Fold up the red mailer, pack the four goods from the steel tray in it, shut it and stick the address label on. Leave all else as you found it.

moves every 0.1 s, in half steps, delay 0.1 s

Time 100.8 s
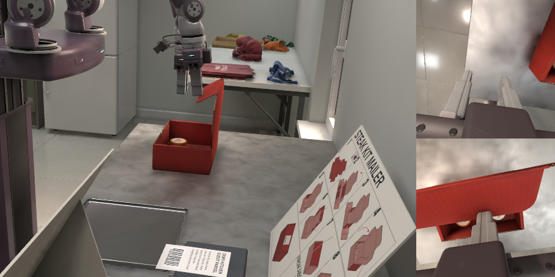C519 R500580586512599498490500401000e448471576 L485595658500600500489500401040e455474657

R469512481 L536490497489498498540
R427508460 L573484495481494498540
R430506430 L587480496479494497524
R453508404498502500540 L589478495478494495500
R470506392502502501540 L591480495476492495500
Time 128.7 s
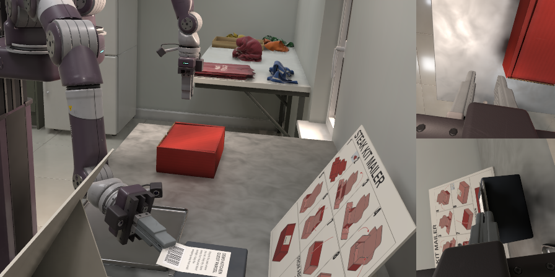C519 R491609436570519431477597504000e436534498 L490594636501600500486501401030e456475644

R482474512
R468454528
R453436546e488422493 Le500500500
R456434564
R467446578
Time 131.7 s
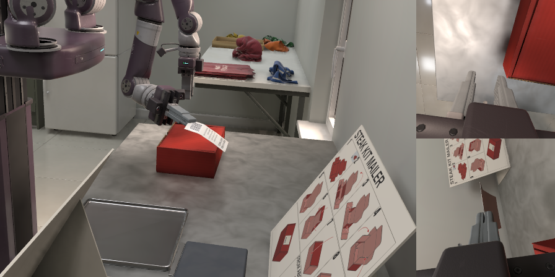C519 R497586546570520431476597504000e460507588 L490594636501600500486500401030e455475644

hold
hold
B498502496
B492509484
B485518467
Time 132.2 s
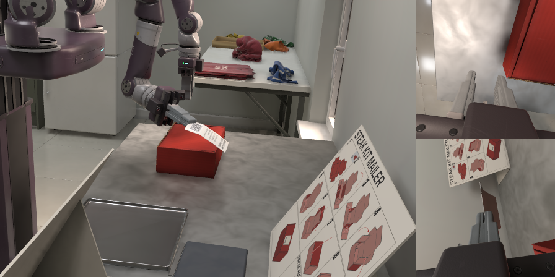C519 R496587545569520430476597504000e458507588 L490594635501600500484501401030e455475644

B479527452
B474533442
B471536436
B472537435
B474534440
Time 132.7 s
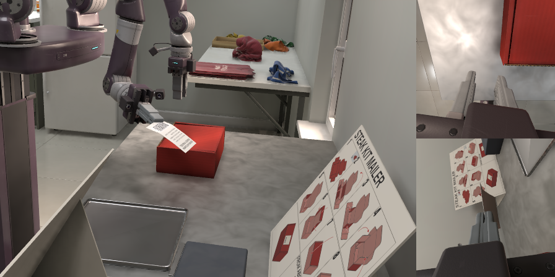C519 R469586542554520418477597509000e441507592 L482593633501600500465500406030e450475648

B478529449
B483521463
B490511480
hold
hold
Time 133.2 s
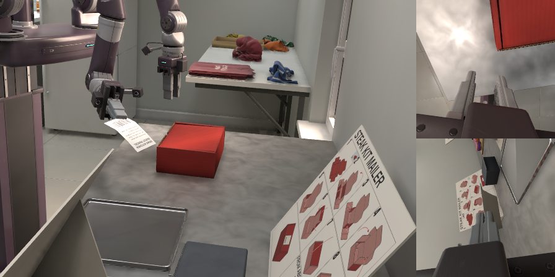C519 R452586545542520411479597512000e433507596 L477594632501600500452500412030e448475650

hold
hold
hold
hold
hold
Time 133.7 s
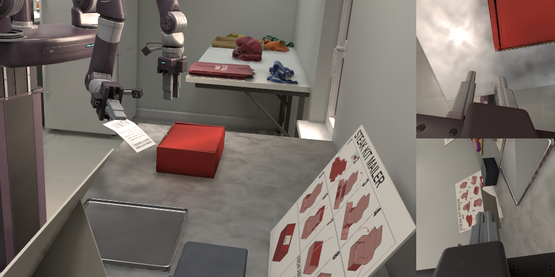C519 R452587544541520411479597512000e433507596 L477594631501600500452500412030e448475650

hold
R524500532499492498500 L527498479498508497500
R550500568499484496500 L557496462496516493500
R561500580499480496500 L568496457494518494500
R561500580497480495500 L568494454494518494500
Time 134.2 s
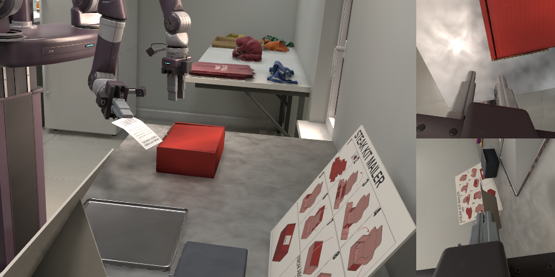C519 R458587551547519414480597511000e433508602 L483593627503600498447500415030e450477649

R559502578497480495500 L565494454494518494500
R558502577499478496500 L563496451494518492500
R557502578499478496500 L559498444494518492500
R558500579499480496500 L549498436493518493500
R559502578499482496500 L534500429493516493500
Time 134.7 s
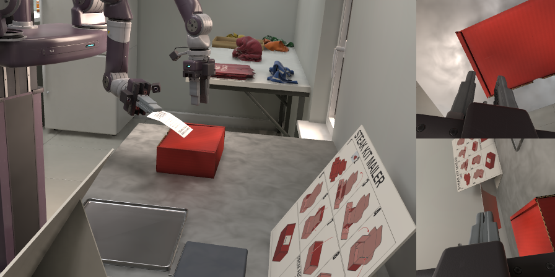C519 R474588572563515424482598505000e431511616 L502593613507599493433499426030e457485644

R554510574499484496500 L521504423493518493500
R543536560501488497500 L508506418493518493500
R528558542 L495508417493516493500
R509554521500498500500 L488508417496512493500
R493538507 L487514422497508495500
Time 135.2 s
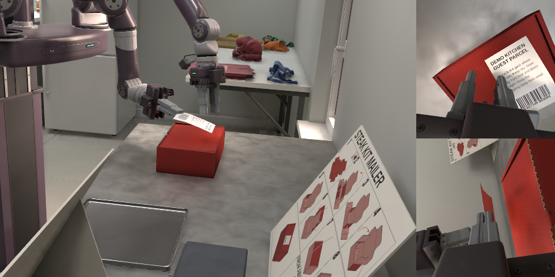C519 R488595590571513431485599502000e430522624 L507595593511598485422499437030e459494635

R487530502 L489538452
R486526500 L493560483
R488524501 L496558498
R491520501 L498546501
L498530501
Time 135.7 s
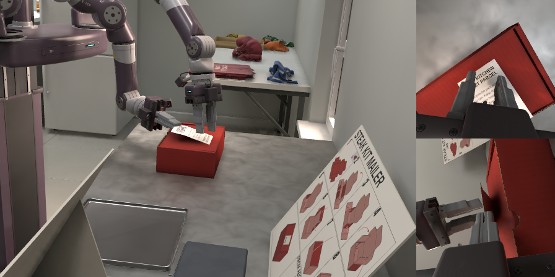C519 R486605591572513431485599502000e429532626 L506607582512598484420500440030e459508628

R496500501 L497516499
L497508499
L497508499
hold
hold
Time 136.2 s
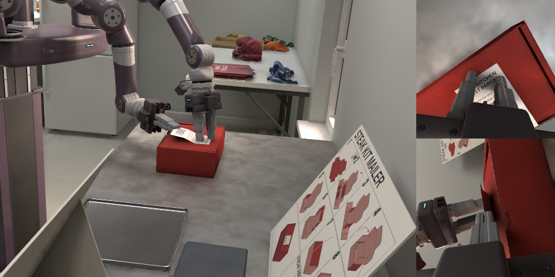C519 R486606591572513432485599502000e429532625 L506610582513598484420500440030e459509628

L497508502
R496498501500500500514
R496494501500500500513 L497510502
R493490500
R473490503
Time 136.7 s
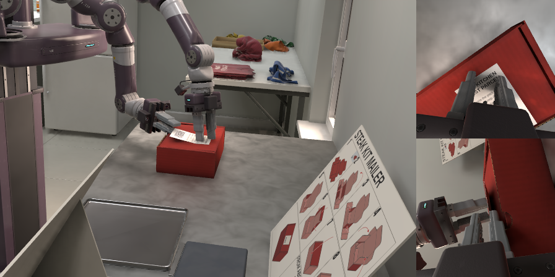C519 R485605591572513432484599502013e429531625 L506610582513598484420501440030e459510628

R454490499 L497508502
R451490463 L498496501501490502500
R461488423 L495486503502478503500
R466488402 L472486504502470503500
R469486400 L448496508502468503500
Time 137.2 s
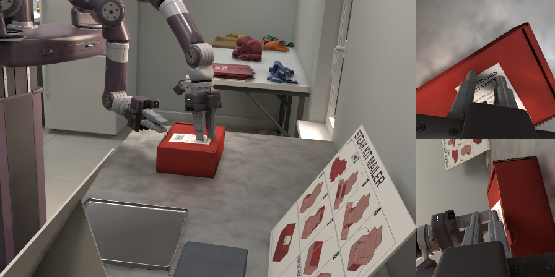C519 R475603581572513432484599503013e430526618 L505609582513598486427500432030e458507627

R474484400 L458506509502468503500
R477480400499502498540 L486514507502470503500
R482476401499500498540e516482398 L499516503502482503500
R488470402500500500529 L500510500
R489466404
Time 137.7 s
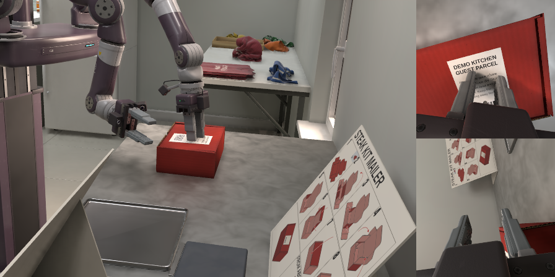C519 R470598556572513432485599503053e434523597 L499611584513599491445500416030e456507626

R491466410 L498506501
R494478444497500499500 L498496501
L492486503
R498496501 L464484507
L436494512
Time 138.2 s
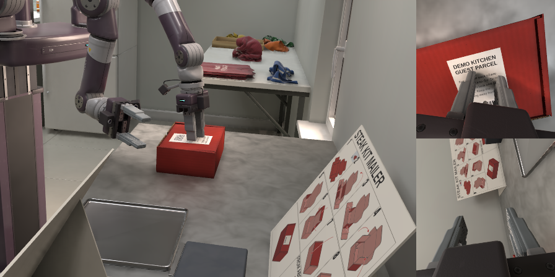C519 R468592538572513432484599502060e432517577 L497609584513599491445500416030e454503626

L451506509
L481516503
L498516501
L503510501
hold
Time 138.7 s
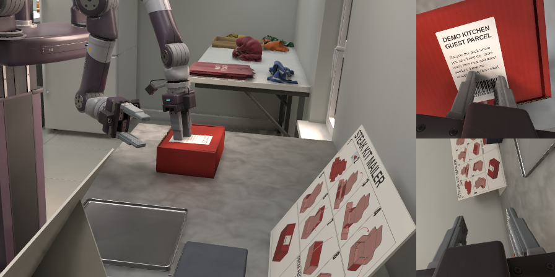C519 R468592538572513432485599502060e432517577 L489611585513599492445500416030e451502625

hold
hold
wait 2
R501498502
hold
R501500502
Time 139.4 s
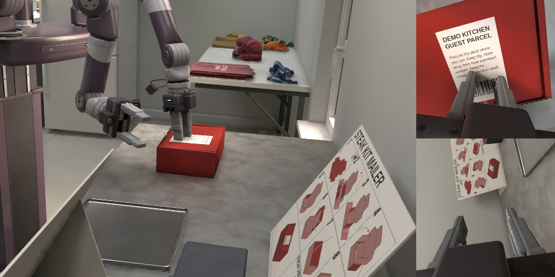C519 R468592538572513432485599502060e432517577 L489611585513599492445500416030e452502625

hold
hold
L499470513
L497432531499500498540
L493424555499500498540
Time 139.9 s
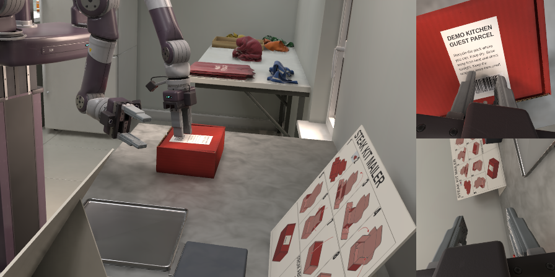C519 R469593538572513432484599502060e432517577 L489604588513599492445500416045e450495628

L488442580500500500531
L487460593
L488472597
L489478599
L489478599e492466560
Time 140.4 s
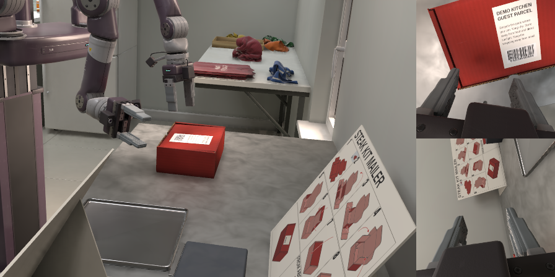C519 R468592538572513432484599502060e432517577 L486594612514599491445500416076e448479642

L487478600501500502500
L488476602
R498496501 L488476602
L487480593
L491488559
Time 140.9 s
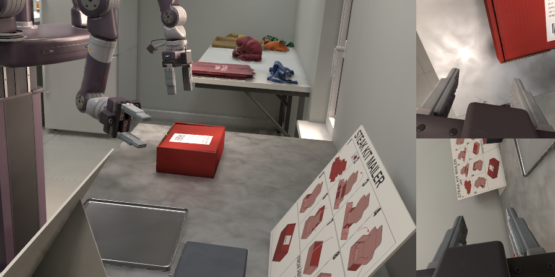C519 R468592538572513432484599502060e432517577 L483588638513599490445499416076e445470659

hold
L499498503
hold
hold
hold
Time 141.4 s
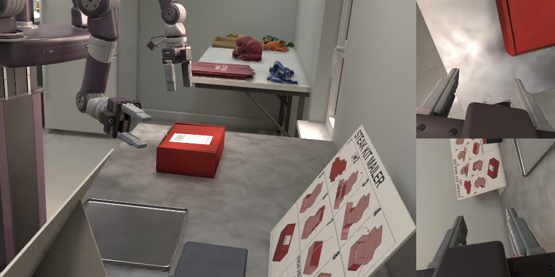C519 R468592538572513432484599502060e432517577 L483588641513599491445500416076e445470660

hold
hold
hold
hold
hold
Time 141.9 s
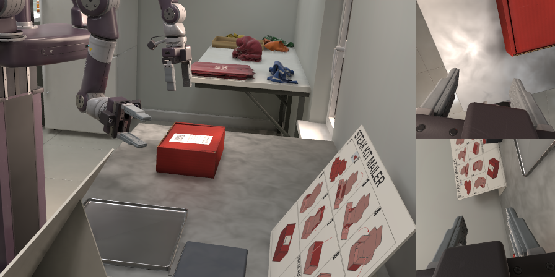C519 R468592538572513432484599502060e432517577 L483588641513599491445500416076e445470660

hold
hold
hold
hold
hold
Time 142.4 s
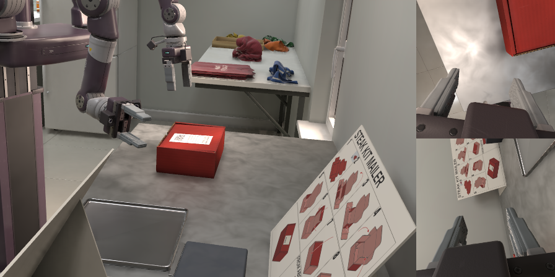C519 R468592538572513432484599502060e432517577 L483588641513599491445500416076e445470660

done
